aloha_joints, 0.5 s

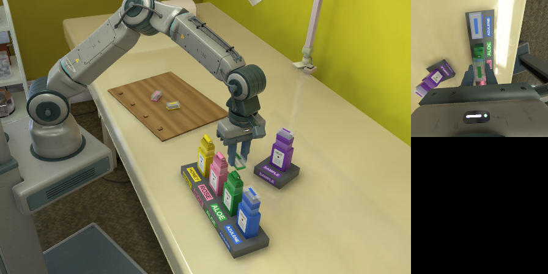R joints 32 44 -57 82 38 74 19, 296 -520 212, 0 0 -100, -94 35 0, 24. Torso joints 513. Base. Camera -377 -1025 886, 59 55 -59, 70 -71 4
[0.552, 0.775, -1.001, 1.426, 0.659, 1.297, 0.327, 0.22, 0.513, 0.000, 0.000, 0.000]

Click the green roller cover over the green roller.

[0.565, 0.809, -0.968, 1.468, 0.687, 1.227, 0.305, 0.17, 0.513, 0.000, 0.000, 0.000]
